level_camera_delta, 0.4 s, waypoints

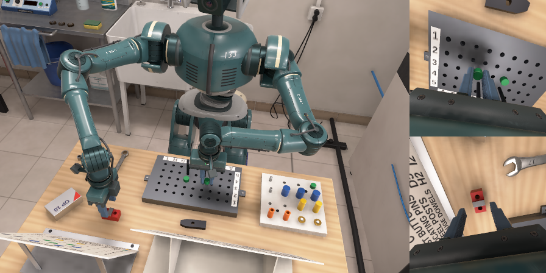R -258 829 557, 0 100 0, 16 0 99, 49. L 47 823 665, 1 100 0, -99 1 12, 18. Base. Camera 874, 3 68 73, 100 -5 0

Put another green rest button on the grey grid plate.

R500500500 L455510496500502501482
